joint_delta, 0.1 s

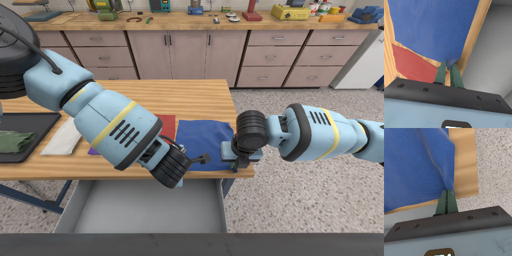R joints 99 39 -92 119 71 -87 82, 415 -146 883, 8 -2 -100, -1 -100 2, 2. L joints 132 6 -131 123 58 -64 37, 415 52 884, 47 4 -88, -88 3 -47, 12. Torso joints 446. Base. Head 0 49. Camera 169 0 1357, 66 0 -75, 0 -100 0

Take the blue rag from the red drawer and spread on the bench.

R504497507493518496493503 L499515504507501515496509 B500500500
